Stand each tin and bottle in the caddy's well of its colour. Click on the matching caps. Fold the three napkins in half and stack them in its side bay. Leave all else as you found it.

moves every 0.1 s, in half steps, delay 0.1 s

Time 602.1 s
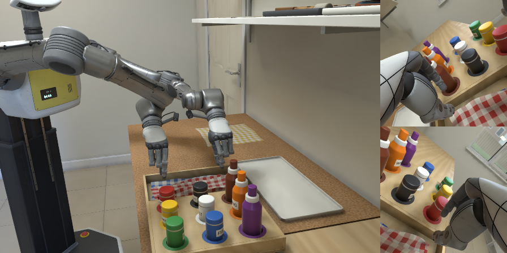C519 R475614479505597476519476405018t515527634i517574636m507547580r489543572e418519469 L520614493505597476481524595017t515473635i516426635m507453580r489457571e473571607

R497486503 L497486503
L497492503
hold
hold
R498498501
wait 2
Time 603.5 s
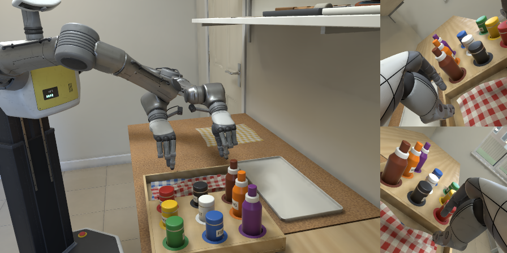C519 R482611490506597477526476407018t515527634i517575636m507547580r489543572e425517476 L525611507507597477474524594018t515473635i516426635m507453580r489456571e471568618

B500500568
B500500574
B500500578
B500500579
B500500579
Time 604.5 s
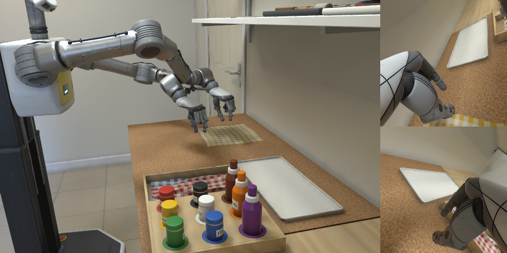C519 R506611574517597483569476432018t515527634i517575636m507547580r489543572e464517532 L535611610517597483431524568018t515473635i516426635m507453580r489456571e433568679

B500500537
B500500525
B500500511
hold
hold
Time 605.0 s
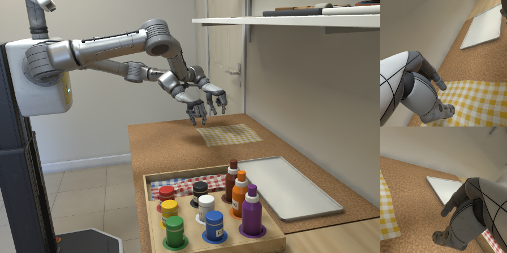C519 R505611594519597485577476441018t515527634i517575636m507547580r489543572e468517548 L529611633519597485423524559018t515473635i516426635m507453580r489456571e420568689

hold
hold
hold
R502500499500498500500 L498498501500498500500t500501500
R504500501501496502500t500499500i500501500 L499500504501496502500i500499500
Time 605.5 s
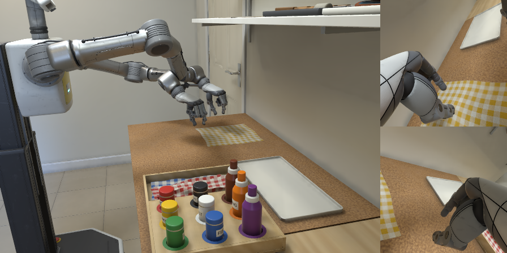C519 R505611593519597485577476441018t515527634i517575636m507547580r489543572e468517547 L530611633519597485423524560018t515473635i516426635m507453580r489456571e420568689

R509502502501492502500 L500502508501492502500
R514502504501490502500 L501502512501490502500
R519504507501488504500t500498500i500502500 L501504516501488504500t500502500i500498500
R522506510502484506500t500499500i500501500 L502506520502484506500t500501500i500499500
R526508511502482506500t500497500i500502500 L502508522502482506500t500503500i500497500
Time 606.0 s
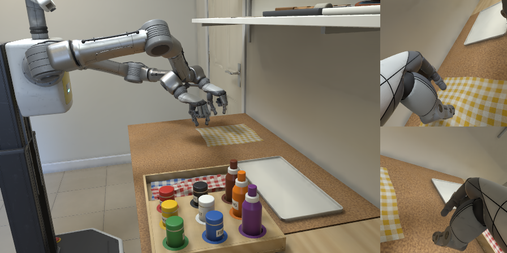C519 R508612595518597486581478447020t514526634i517576636m507547580r489543572e468517546 L530612636518597487419522554019t514474635i517424635m507453580r489456571e420569689

R531508512504480505500t500499500 L505508524502480506500t500501500i500499500
R533508513504478505500t499497500i499503500 L504508526502478506500t499504500i499497500
R533508513502478506500t500499500i500501500 L504508526502478508500t500501500i500499500
R534508515502478508500t499496500i499503500 L504508526504478507500t499504500i499496500
R536508516504478507500t500499500i500501500 L504508526504478505500t500501500i500499500
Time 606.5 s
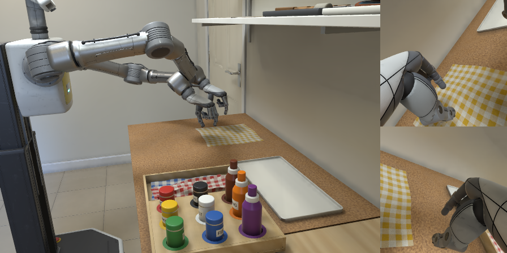C519 R516615599514599490591483462024t514523634i516579636m507547580r489543572e469519544 L532615643514599491409516538024t514478634i516421635m507453580r489456571e419571689

R536508515504478505500t500496500i500504500 L503510524502478506500t500504500i500496500
R534508517504478505500t500499500i500501500 L503510524502478508500t500501500i500499500
R535508519504478507500t500496500i500504500 L504508522502478508500t500504500i500496500
R535508519504478507500t500499500i500501500 L503508524504478507500t500501500i500499500
R535508519504478505500t500496500i500504500 L502508522504478505500t500504500i500496500
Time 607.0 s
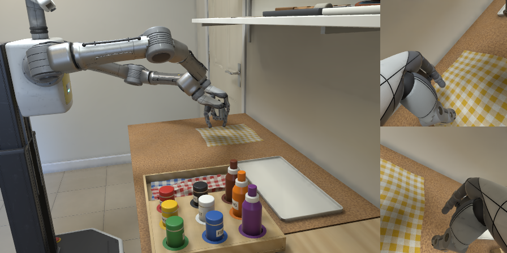C519 R526618604508599494598491481029t513519634i516582636m507547580r489543572e470523542 L533618650508599495402509519029t513481634i516418636m507453580r489456571e420572687

R535508519504478505500t500499500i500501500 L502510522502478506500t500501500i500499500
R535510521504478505500t500496500i500504500 L502510522502478508500t500504500i500496500
R535508521504478507500t500499500i500501500 L504508522502478508500t500501500i500499500
R533510521504478507500t500496500i500504500 L504508520504478505500t500504500i500496500
R533508521504478505500t500499500i500501500 L501508518502480506500t500501500i500499500
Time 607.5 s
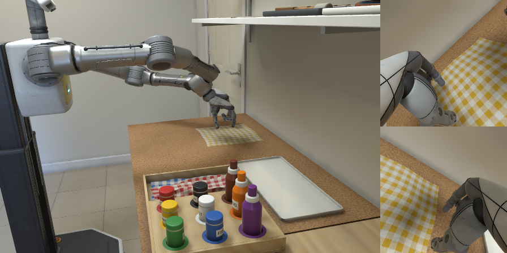C519 R536621609502600497600498500035t513515634i516586636m507547580r489543572e471531542 L534621657503600497400503499035t513485634i516413636m507453580r489456571e422572683

R528508519503480503500t500496500i500504500 L501508516502482506500t500504500i500496500
R524506516503484503500t500498500i500501500 L500506515502484506500t500502500i500499500
R519504515503488503500t500497500i500503500 L499504511503486503500t500503500i500497500
R514502513503490503500t500498500 L500502508503490503500
R509502508502492501500 L500502506501492504500
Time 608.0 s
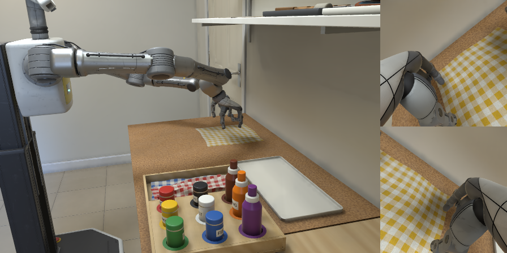C519 R544624614498600498599503517040t512512634i516590636m507547580r489543572e470540546 L535624661498600499401498483040t512488634i516410636m507453580r489456571e424572680

R505502503502494499500
R502500499 L498498501
hold
hold
hold
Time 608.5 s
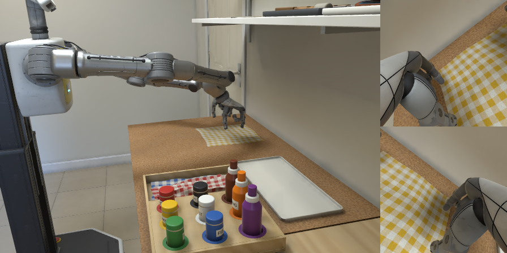C519 R546624616497600499598503521042t512511634i516591636m507547580r489543572e469543547 L536624662496600499402496479042t512489634i516409636m507453580r489456571e425571678

hold
hold
R494496500 L496496501
hold
R494496500
R496496499 L496498499
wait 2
R496502499 L498502499
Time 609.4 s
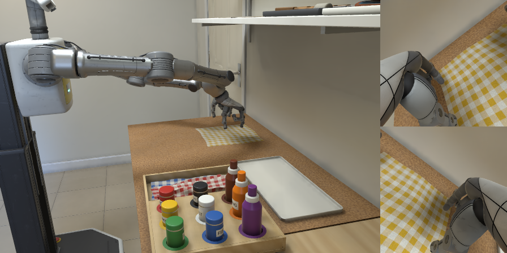C519 R545624616497600499598503521042t512511634i516591636m507547580r489543572e469543547 L535624662496600499402496480042t512489634i516409636m507453580r489456571e425571679

R497508497 L498508499
R497514497501500502500 L499516496500502500500
R497520497 L499520496
R499526498500502500500 L499526498500504500500t500501500
R499530496500502500500 L499532498500504500500
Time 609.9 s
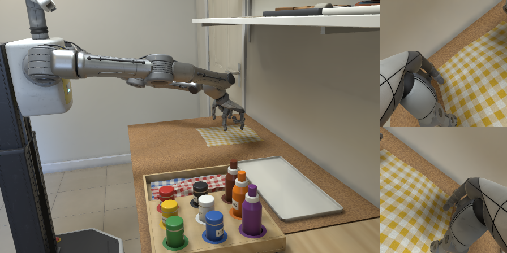C519 R546627616496600499598504521042t512511634i516591636m507547580r489543572e468546548 L536628662496600499402496480042t512489634i516409636m507453580r489456571e425573677

R499532496 L499534496501504502500
R499530496500500500500 L499532496501504502500
R499526496 L499526496500504500500
R497520497500502500500 L499520496
R497514497 L498514499500502500500
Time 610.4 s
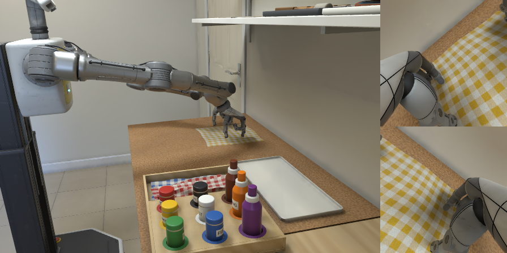C519 R547636616495600499598505520042t512511634i516591636m507547580r489543572e466553553 L536636662495600499401495484043t512490634i516409636m507453580r489456571e426575673

R495508497 L498510499
hold
hold
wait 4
Li500499500
hold
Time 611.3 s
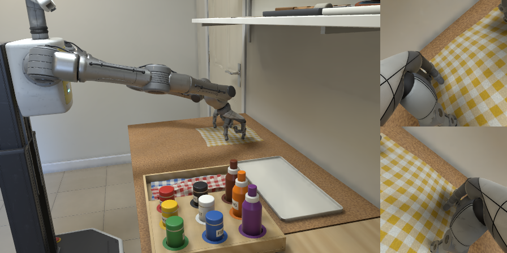C519 R547639616495600499598505519042t512511634i516591636m507547580r489543572e465555554 L537639662495600499401495485043t512490634i516409635m507453580r489456571e426576671

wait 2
R493498498 L495500497
L495502497
R494500495 Li500499500
L496502499
L496504499
R494498500
R491500498 L491504498
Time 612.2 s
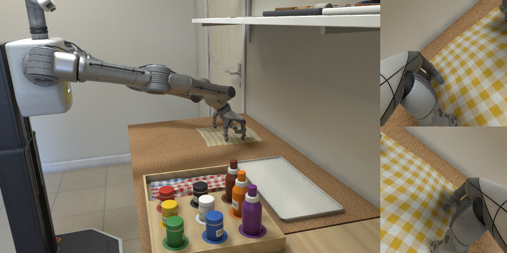C519 R547639615495600499598505519042t512511634i516591636m507547580r489543572e465556554 L537639662495600499401495485043t512490634i516409635m507453580r489456571e426576671

R489500497 L489504497
R488500495 L487504498
R486500496 L487504498
R486500496 L487504498i501503500
R484500496i500496500 L485502498i501505500
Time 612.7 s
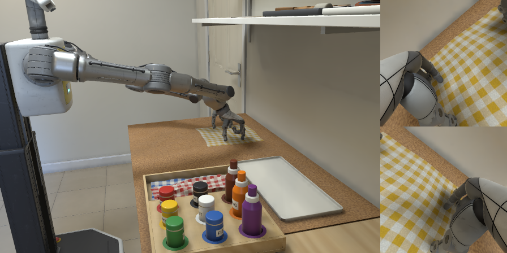C519 R545639615496600499598504519044t512511634i516595635m507547580r489543572e466554552 L535639661496600499401496485045t512490634i515404635m507453580r489456571e425577673

R484500494i500495500 L485504498i501507500
R484500494 L485504498i501508501
R484502494i500495500 L483504499i501509501
R484502496i501494500 L483504499i501510501
R484502496499500502500 L483506499i501512500
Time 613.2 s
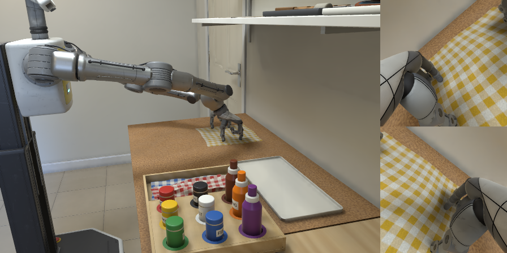C519 R543639615496600499598504519044t512510634i516594635m507547580r489543572e467552549 L533639661496600499401496485046t512490634i516403635m507453580r489456571e422579676

R484502496i501493500 L485506498
R484502496i501493500 L485506498i501512500
R487502498i500492500 L487506500
R487502498 L487506500i501511500
hold
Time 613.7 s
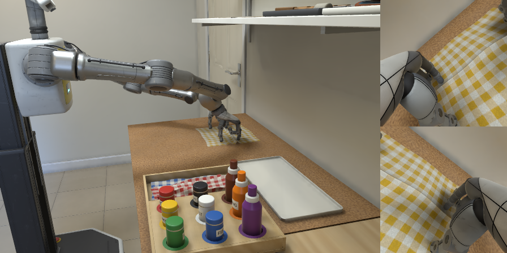C519 R540639614496600499598504519043t512510634i516593635m507547580r489543572e468550547 L531639660496600499401496485044t512490634i516407635m507453580r489456571e421580678

hold
Ri501492501 Li501510500
hold
Li501511501
R493502498i501493500
L494506500
R493502498 L492506500
R493500496 L489506499
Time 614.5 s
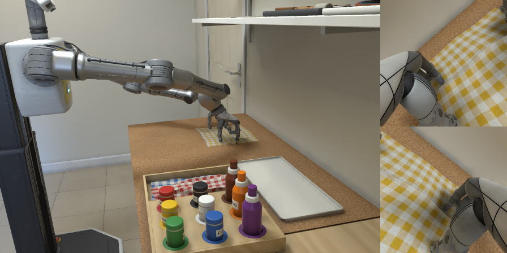C519 R540639614496600499598504519042t512510634i516591636m507547580r489543572e468550547 L530639660497600499401496485043t512490634i516408636m507453580r489456571e420580679

R489502497 L487506500i501510499
R487502498 L487506500
R487500498i501496500 L487504500
R486502496i501497500 L485504500
R486502496 L485504498i500505500
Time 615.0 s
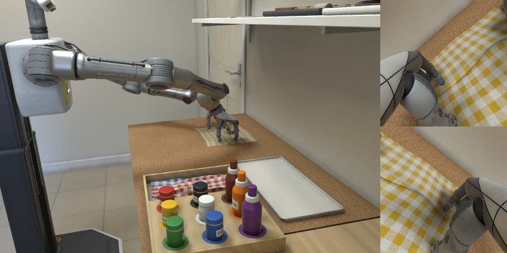C519 R538639614496600499598504519041t512510634i517589636m507547580r489543572e469549546 L528639660496600499401496485041t512490634i517413635m507453580r489456571e419581680

R484502496 L485504498i500504500
R484500496i500497500 L487504500i500503500
R484500496 L487504500i500503500
R486502496 L487504500i500503500
R489500497 L487506500
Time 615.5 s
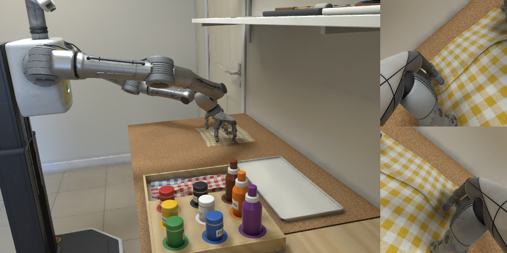C519 R535639613496600499598504519043t512510634i517591636m507547580r489543572e469547544 L526639660496600499401496485043t512490634i516410635m507453580r489456571e417582682

R489500497 L487504500i500504500
R489500497 L487504500
hold
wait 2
Ri500496499
Li501506501
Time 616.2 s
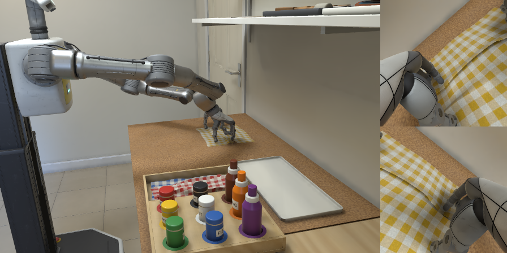C519 R534639613495600499598505520043t512510634i517591636m507547580r489543572e470546543 L525639660496600499401496485043t512490634i516408635m507453580r489456571e416583683

R496494499 L494498500
R496488499i500499500 L494492500
R498480499i500501501 L496484501501500504500
R495476497i500503501 L496476499i500500499
R491476497 L491476497i500496499
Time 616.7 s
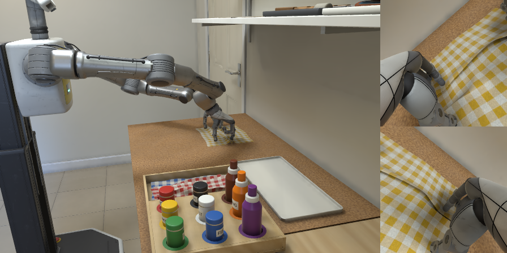C519 R534638613495600499598505519041t512510634i516589635m507547580r489543572e470544542 L524638660495600499401495485041t512490634i517413636m507453580r489456571e416582684

R484482496 L482482497i499495499
R476488497i500501500 L476488497
R473492493 L472494498i500498500
R471496492 L470498496
R473500493 L472500496
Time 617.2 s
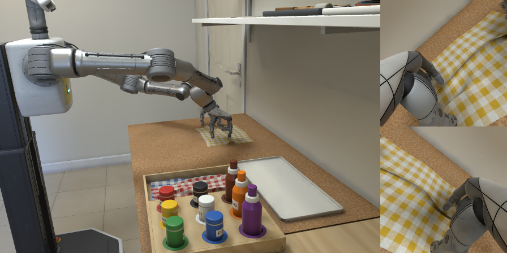C519 R530634612495600499598505519043t512510634i516591636m507547580r489543572e471539539 L520634659494600500401494485043t512490634i516409635m507453580r489456571e414582687

R480506496 L476504497
R484512496 L483510499
R491518498 L491516498
R496518499 L495520497
R498516499 L497518497
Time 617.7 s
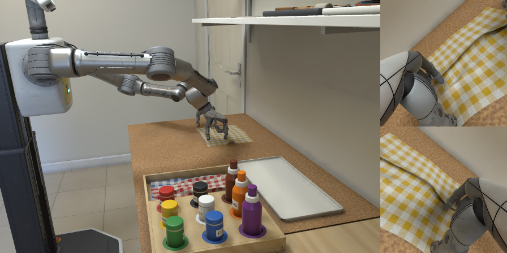C519 R525636611495600499598505519043t512510634i516591636m507547580r489543572e471539538 L515636659494600500401494485043t512490634i516408635m507453580r489456571e410585690

R495510497 L498512499
R495504497
hold
hold
hold
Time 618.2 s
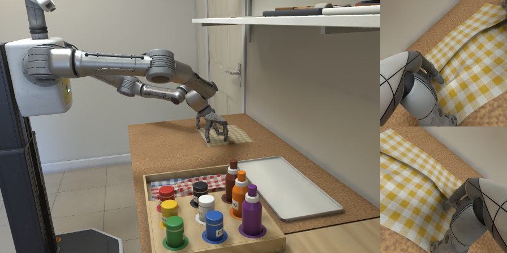C519 R525639611495600499598505519043t512510634i516591636m507547580r489543572e471541539 L515639659494600500401494485043t512490634i516408635m507453580r489456571e410586689

hold
R500500500
R502502499
hold
hold
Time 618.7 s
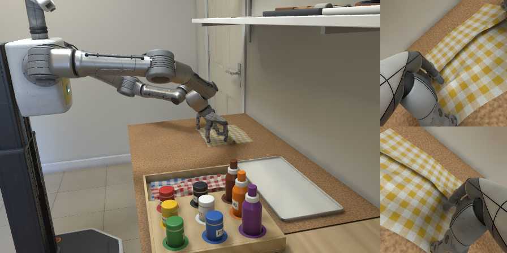C519 R525639611495600499598505519042t512510634i516590636m507547580r489543572e471541539 L515639659495600500401495485043t512490634i516408635m507453580r489456571e409586689

hold
Ri499502500 Li499500501
Ri499503500
L498504501
R498502499 L498504501
hold
R499502498 Li500499500
Ri500503500
hold
R502502499i501503500 L501504502i501499499
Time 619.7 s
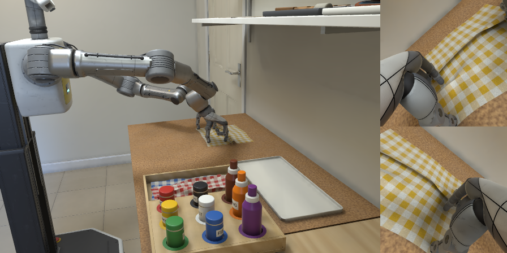C519 R525639611495600499598505520042t512510634i516591636m507547580r489543572e471542539 L515639658495600500401495486043t512490634i516409636m507453580r489456571e409587689

R504502499 L502504501
R504502499i501504500 L505504503
R504502501 L507504502
R506502500i500506500 L506504500
R506502500 L506504500i500495501
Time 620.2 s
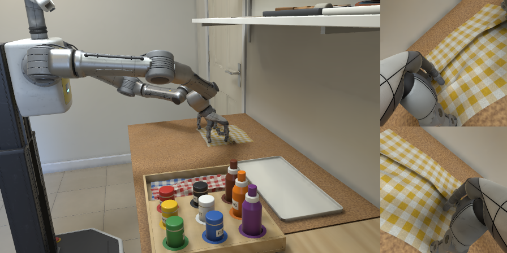C519 R527639612495600499598505519042t512510634i517589635m507547580r489543572e470542540 L516639659495600500401495485041t512490634i517412635m507453580r489456571e410586688

R506502500i500507500 L508504500i500493501
R506502500 L509506502i499491501
R506502500i500507499 L508506500i499489500
R506502500i500507499 L506506500i499487500
R506502500501500502500 L506506500i499485500
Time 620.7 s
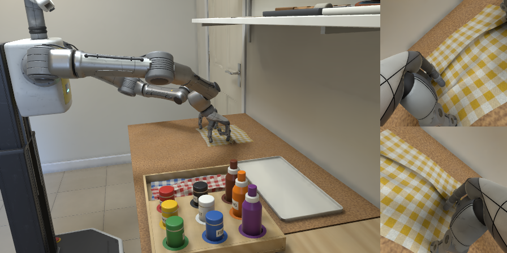C519 R528639612495600499598505519043t512510634i517593635m507547580r489543572e470543541 L518639659495600500401495485040t512490634i516416635m507453580r489456571e412585687

Ri499504500 Li500484499
Li500483499
Ri499503500 Li500484499
Li500487499
Ri500502500 Li500487499
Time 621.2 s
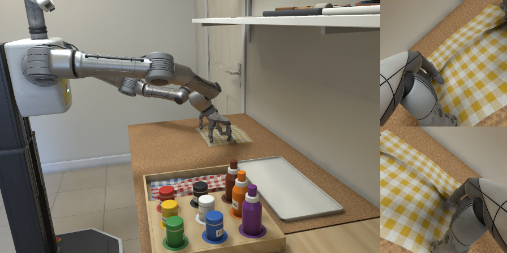C519 R529639612495600499598505520044t512510634i516593635m507547580r489543572e470544541 L519639659495600500401495485043t512490634i516408635m507453580r489456571e412585686

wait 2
Li499491499
R499500498i500499501 L501504502t500501499i500499500
R499496498t500501500i500495501r500500499 L501500502t500501500i500503501
R499488498t500508500i501489500m500500498r500500497 L500492500t500492499i501512500m500500498r500500499
R498480499t501518498i502480498m500500496r500500497 L498482501t501481498i501522498m500500496r500500497
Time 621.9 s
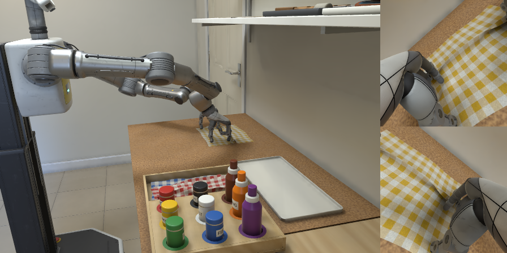C519 R529639612495600499598506520042t512511634i516590636m507547580r489543571e470543541 L519639659495600500401495486045t512491634i516407636m507453580r489456571e412585686

R498472499t501519498i501481497r500500497 L498474499t501480498i501522497
R498470499t499494500i499508500m500500502r500500502 L498472499t499505500i499493500m500500502r500500502
R499476498t498490501i498513501 L499476498t498510502i499487502m500500502r500500503
R504484501t498488501i499513501 L506482500t498511501i499487501m500500502
R511490501499500498500t500499500i500500501 L515490502500500500500t500501500i500499500m500500501
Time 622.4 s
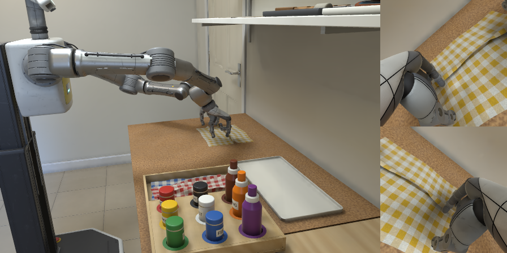C519 R530633612494600499598506519034t513516634i516586635m507547580r489543571e471540539 L519634659494600500401494485034t513484634i516414635m507453579r489457571e413583687

R518494503t500501500i500499500 L521494502499500498500i500501500
R522496504501500498500t501503500i500497500 L524496503t500497500i500503500m500500501
R526498505501500498500t500506500i500497500 L528498502501498498500t500494500i500503500r500500499
R528498504501502496500t500499500i500499500 L530498504501496496500t500501500i500501500r501500500
R528500504501502496500t500501500i500498500 L532498503t500499500i500503500
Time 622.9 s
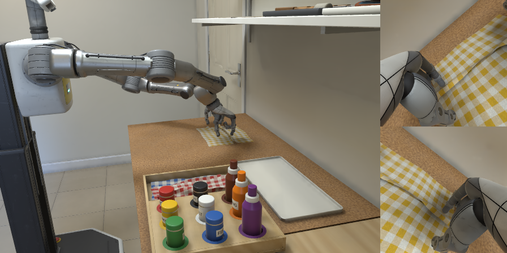C519 R536632613496600499598504519030t513519634i516583636m507547580r489543571e470541542 L526633660495600499401495485030t513481634i516416635m507453580r489456571e417581684

R528498504501502496500t500505499i500493499 L528498504501498496500t500501500i500501500
R526498505501500496500t500499500i500499500 L528498502t501490499i501510499m500500499r499500499
R520500504501500496500t500501500i500498500 L524500503501498496500t500499500i500502500m500500501r499500500
R515506502 L517504501t501498500i500502500m500500501
R510510499t501509499i501491499m500500499r500500499 L511508501t500497500i500503500m501500500
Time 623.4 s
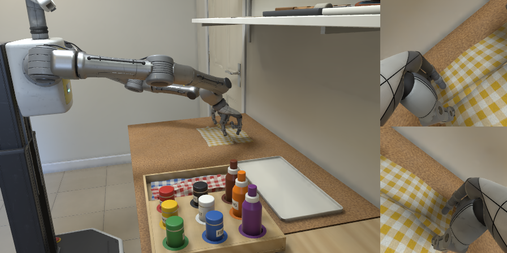C519 R543633615499600499598501518028t513519634i516580635m507547580r489543571e469546547 L534634662498600499402498483024t514478634i517422635m507453580r489456571e422578677

R504514499t500502500i500498500m500500501r500500501 L506514500t500501500i500499500m500500499
R500518500501500498500t500503500i499499500m500500501 L501520498t500498500i499501500m500500499
R498520501t500504500i500496500m500500499r500500499 L498522499t500497500i500503500
R496518499t500499500i500501500m500501500r500500499 L496518499t500501500i500499500m500500501
R495512497t500501500i500499500m500500501r500500499 L496514499t500499500i500501500m500500501
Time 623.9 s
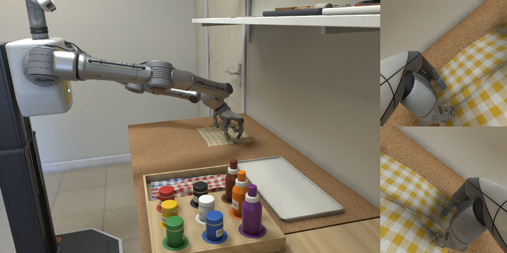C519 R545638615499600500598501518019t515526634i517575635m507547579r489543570e467552550 L536639662498600499402498483021t514475634i517424635m507453580r489456571e424579672

R495508497t500499500i500502500m500500501r500500501 L496508499t500492499i500507499m500500499r500500499
L496504499t500500501i500499500m499500500r501500500
Lt500495499i500506499m500500499r500500499
Ri499501500 Lt500491498i501512498m500500497r500500497
Lt501492498i501510499
